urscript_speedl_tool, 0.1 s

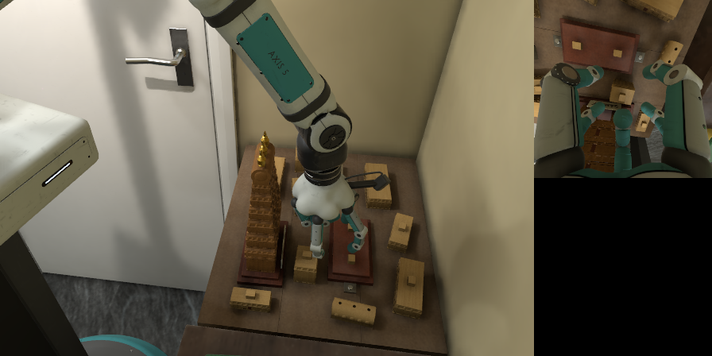R 103 632 539, 9 100 1, -78 8 -62, 62, tips 0 -57 146, 55 -18 147, 23 31 147, 12 -17 93, -37 -12 147. Base. Camera 753, 0 67 74, 100 0 0

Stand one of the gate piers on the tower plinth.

speedl(in_tool([-0.002, 0.004, 0.012, -0.02, -0.01, 0.06]), a=5)
rq_move(155)
set_thumb([0.000, 0.000, 0.000])
set_index([0.000, 0.000, 0.000])
set_middle([0.000, 0.000, 0.000])
set_ring([0.000, 0.000, 0.000])
set_little([0.000, 0.000, 0.000])
set_base([0.000, 0.000, 0.00])
